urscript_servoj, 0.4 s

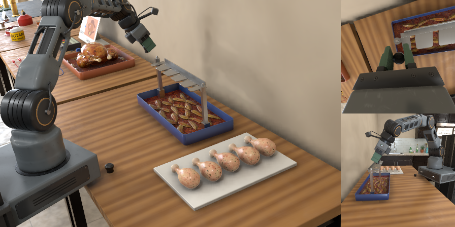R joints -21 41 67 -27 51 57, 676 168 246, 49 -19 -85, -37 -93 0, 27. Torso joints 579. Base. Camera -411 -1056 734, 62 65 -44, 69 -72 -10
servoj([-0.3719, 0.7136, 1.1713, -0.4764, 0.8943, 0.9882])
rq_move(183)
set_torso([0.579])
set_base([0.000, 0.000, 0.0000])

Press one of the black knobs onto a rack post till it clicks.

servoj([-0.3622, 0.7448, 1.0988, -0.4568, 0.9192, 0.9444])
rq_move(255)
set_base([0.000, 0.000, -0.0003])
